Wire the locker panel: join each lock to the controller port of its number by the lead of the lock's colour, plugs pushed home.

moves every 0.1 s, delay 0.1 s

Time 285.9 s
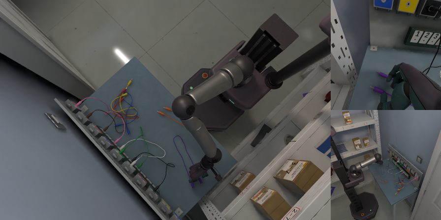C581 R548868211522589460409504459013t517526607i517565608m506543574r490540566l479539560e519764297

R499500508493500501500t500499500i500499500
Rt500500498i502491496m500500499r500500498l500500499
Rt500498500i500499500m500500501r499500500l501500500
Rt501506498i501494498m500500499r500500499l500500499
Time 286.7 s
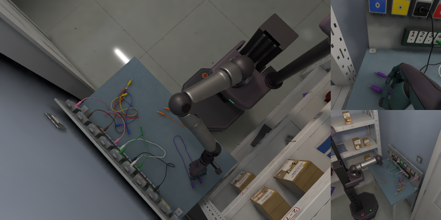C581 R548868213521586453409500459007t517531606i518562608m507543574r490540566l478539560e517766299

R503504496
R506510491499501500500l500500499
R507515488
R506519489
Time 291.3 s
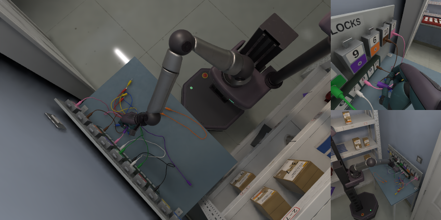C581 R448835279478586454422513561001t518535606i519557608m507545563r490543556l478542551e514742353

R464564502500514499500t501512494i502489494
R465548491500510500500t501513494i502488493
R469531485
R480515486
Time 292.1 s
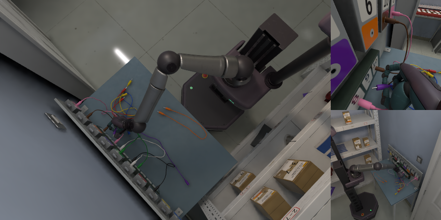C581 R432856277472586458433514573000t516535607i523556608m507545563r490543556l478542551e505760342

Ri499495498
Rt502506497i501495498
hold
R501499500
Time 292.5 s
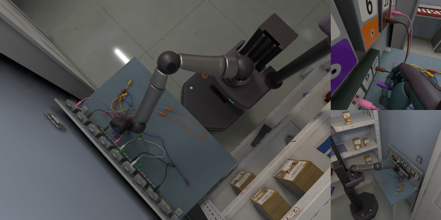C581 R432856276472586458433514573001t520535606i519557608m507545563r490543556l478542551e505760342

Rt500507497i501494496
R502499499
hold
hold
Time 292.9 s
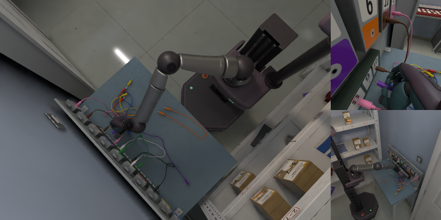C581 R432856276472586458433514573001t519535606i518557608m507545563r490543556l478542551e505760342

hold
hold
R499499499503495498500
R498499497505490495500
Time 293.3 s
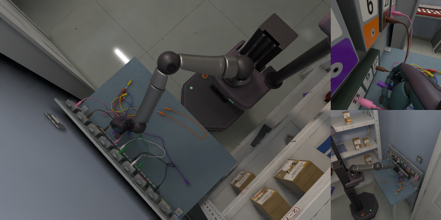C581 R433856276473587458432514572001t519535606i518557608m507545563r490543556l478542551e505760342

R496499496505490495500
R496500496
R496499496
R496499495
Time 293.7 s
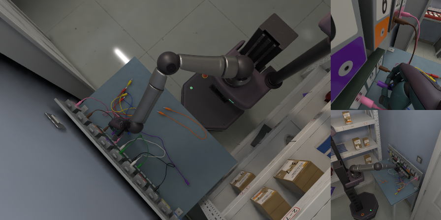C581 R431857275480589460427514567001t519535606i518557608m507545563r490543556l478542551e505761342

R495498494
R496498495
R497498496
Ri502492495
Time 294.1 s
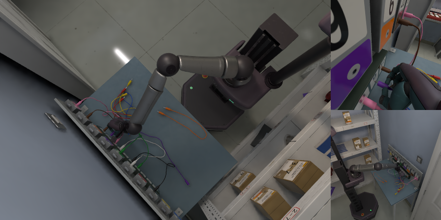C581 R430856274480590460427514567001t519535605i518557608m507545563r490543556l478542551e505762340

R499498497t501508497i502491495
Rt501510496i502490494
Rt501511495i502488493
Rt501512494i502487492
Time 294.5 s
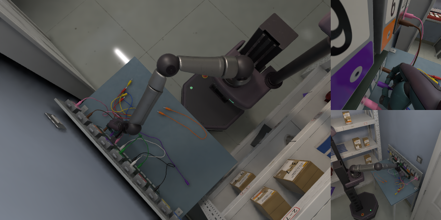C581 R429856273480590460427514567001t518535606i518557608m507545563r490543556l478542551e505762340

Rt502515492i503485490r500500501
Rt503523485i505477482m500500501l501500501
Rt504527481i505473476
R499498497
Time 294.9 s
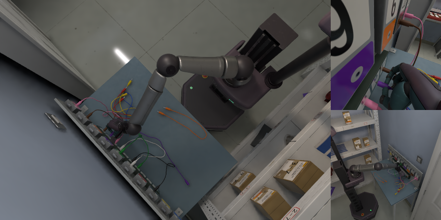C581 R429856273480590460427514567000t518536605i518557608m507545563r490543557l478542551e505762340

R498498495t504527480r500500499
R496497493m500500499l500500499
R494497491
R493496490
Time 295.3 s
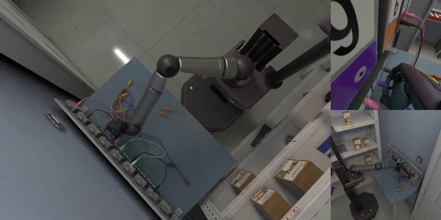C581 R429856272481590460427514567000t517537605i518558608m507545563r490543556l478542551e505763339

R492496489
hold
hold
hold
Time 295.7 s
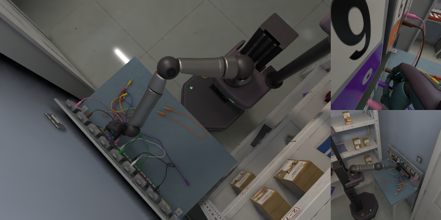C581 R428856271480590461428514568000t516538605i518558608m507545563r490543556l478542551e505764337

hold
hold
hold
hold
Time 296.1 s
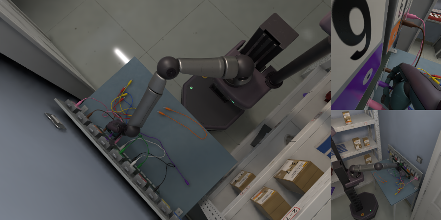C581 R428856271480590461428514568000t516538605i518558608m507545563r490543556l478542551e505764337

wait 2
R500497498t504521486i505477484
R503498503t502508496i502491496
R505495505t500499500i500501500
R508491507t500497500i500503500
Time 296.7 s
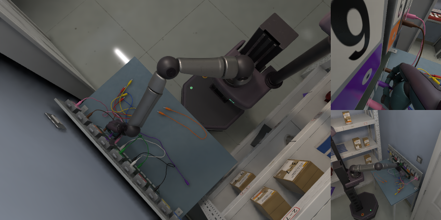C581 R428856272480589460427514567000t516537606i518559609m507545563r490543556l478542551e505763338

R516483512t499495501i499505499e504483518
R524474518500498500500t500493502i499504499m500499505r500500503l500498504e508472525
R531458517500494501500t501496500m500499506r500499504l500499503
R535445510500490501500t501498500i500500499m500500506r500498507l501498506
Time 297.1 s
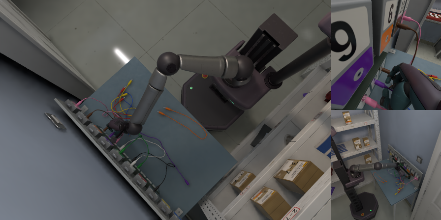C581 R433851275480589460426514566008t516531607i518564608m507544565r490542557l478541552e507755345

R536434498500485502500m500500506r500499504l500499503
R538431486500481502500m500500506r500501504l500500503
R543438474500478502500r500500502l500500502
R550449465500477502500r500500502e522467509
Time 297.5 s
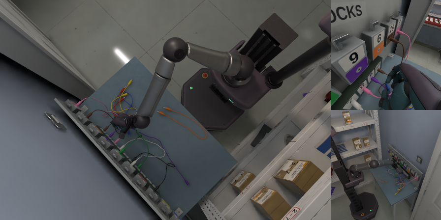C581 R444831274485589457417512554008t517530607i518564608m507544573r490542563l478540557e515740352

R558467457500477503500e517476501
R563481453500478503500r500499501l501500501e511484494
R567492450499478503500r500499501
R568497449499479502500r500499501
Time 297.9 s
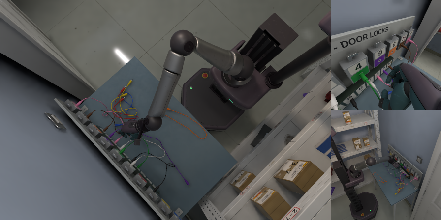C581 R461821261493589454406509532008t517530607i518564607m507544574r490541565l479539558e519733351

R568500449499479502500l500500501
R568501449499479502500r500500501e500499477
R568503450498479502500e498502475
R568504450498479502500e497505472
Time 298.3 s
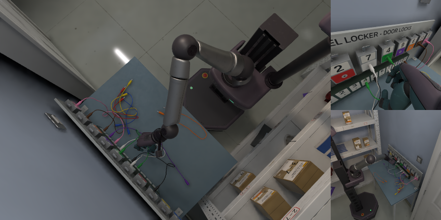C581 R482821245501588453401507511008t517530607i518564607m507544574r490540566l479539559e520732344

R568505450498479502500e497507469
R567506449498479502500e496510466
R566511450498479502500e495515463
R564518452498478502500e492521461
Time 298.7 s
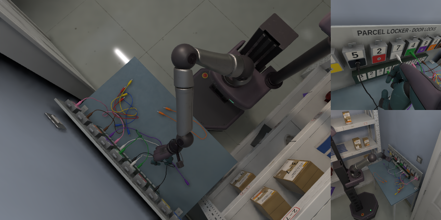C581 R503823229510587453401505488008t517530607i518564607m507544574r490540566l479539560e519734334

R557534457498477502500e487532462
R548549464497476501500e482544465
R536565473497477501500e478556470
R526574481497478501500e476565477
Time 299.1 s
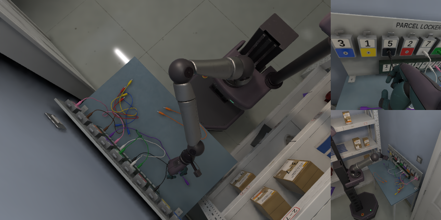C581 R521834216520587455407503464008t517530607i518564607m507544574r490540566l479539560e514746323

R519577487497481501500e477571483
R515576491498484501500e480571488
R510566495498488501500
R506553498
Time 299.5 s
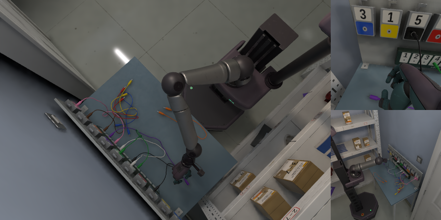C581 R527857211528586457416501446008t517530607i518564607m507544574r490540566l479539560e508767318

R503533500
R502517501
hold
hold
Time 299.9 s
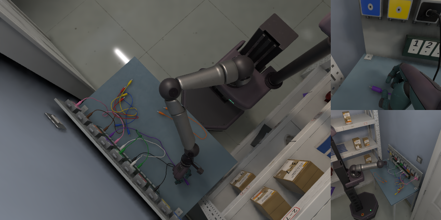C581 R528868210530586458418500442008t517530607i518564607m507544574r490540566l479539560e507775317

R500500501
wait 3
R500499501
hold
hold
R503505496
R507510492
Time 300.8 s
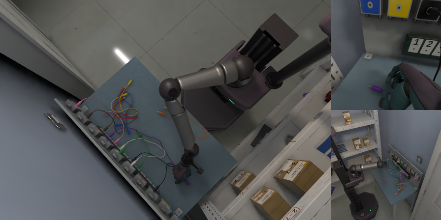C581 R528868210529586458418500442008t517530607i518564607m507544574r490540566l479539560e507775317

R509516489
R508519490
R505519493500501500500
R504516496
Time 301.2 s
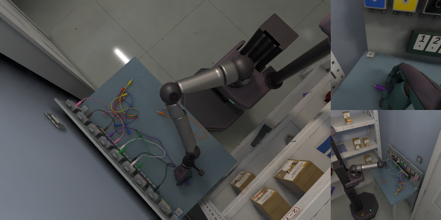C581 R531874207530586458418500442008t517530607i518564607m507544574r490540566l479539560e508780313

R502511499
hold
hold
hold
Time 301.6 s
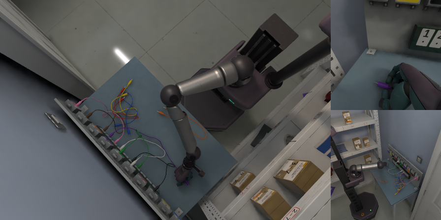C581 R531877206529586458418500443008t517530606i518564607m507544574r490540566l479539560e508783312

hold
Rt501500500
Rt500505500i500495500
R500500501t500505500
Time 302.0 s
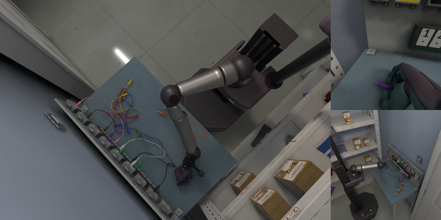C581 R531877206529586458418500443007t518531606i518563608m507544574r490540566l479539560e508783312

Ri501495500
Ri501495500
Rt500501498i501496498m500500499r500500499l500500499
Rt501507496i502492496m500500497r500500497l500500497
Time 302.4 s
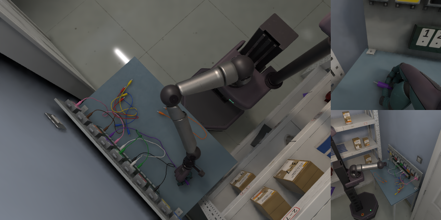C581 R531877206529586458418500443002t518534607i519558608m507544574r490540566l479539559e508783312

R500493501t501510494i502490494l501500497e499496503
R499480501500501500500t501506497i501494497m500500497r500500497e500486502
R497462504500505500500t501505498i500495498m500500497r500500497l501501498e500469506
R494444507501510499500m500500497r500500497l500500498e502453508
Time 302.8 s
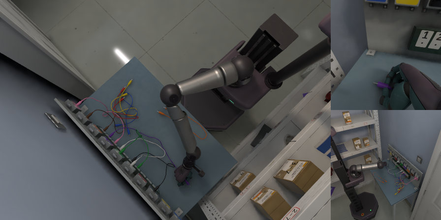C581 R531872206529586457417500444001t518535606i519557607m507544570r490540562l479540556e508780313

R490431511501515499500t500505498m500500497r500500497l500500498
R487423514501519499500m500500497r500500497l500500498
R484419517502522499500t501506497i501494497m500500497l500501498e513434515
R482418519502524499500t501508496i501492496m500500497r500501497l500501498e516436517
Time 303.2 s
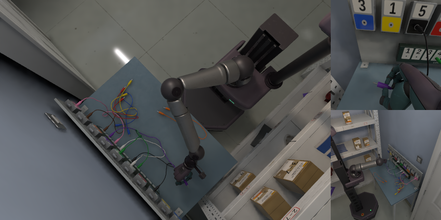C581 R526850210521586453408501460001t517535606i519557608m507544566r490540559l479540553e510761316

R476423525502526498500t501509496m500500497l500501498e517441522
R468431532502527498500t501510495i501490495m500501498e516448528
R457446541502528498500t501511494i502490494r499501499l500501499e513458533
R448462549502527498500t501512494i502489494m500501499e508469537
